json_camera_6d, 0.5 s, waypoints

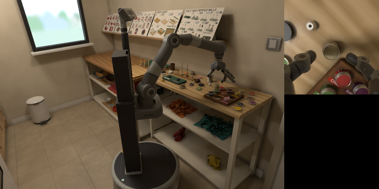R 628 -118 1573, 15 84 52, 94 4 -33, 60, tips 0 -44 176, 30 124 157, 0 40 178, -30 124 157. Base. Camera 675, -8 -90 -42
{"arm": {"position": [0.628, -0.118, 1.573], "rotation": [0.299, -0.539, 0.788, 0.943, 0.041, -0.330], "gripper": 0.060, "thumb": [0.000, -0.044, 0.176], "index": [0.030, 0.124, 0.157], "middle": [0.000, 0.040, 0.178], "ring": [-0.030, 0.124, 0.157]}, "base": [0.000, 0.000, 0.000]}

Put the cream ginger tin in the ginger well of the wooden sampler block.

{"arm": {"position": [0.631, -0.086, 1.587], "rotation": [0.299, -0.539, 0.787, 0.943, 0.042, -0.330], "gripper": 0.060, "thumb": [0.000, -0.043, 0.176], "index": [0.030, 0.124, 0.157], "middle": [0.000, 0.040, 0.178], "ring": [-0.030, 0.124, 0.157]}, "base": [0.000, 0.000, 0.000]}
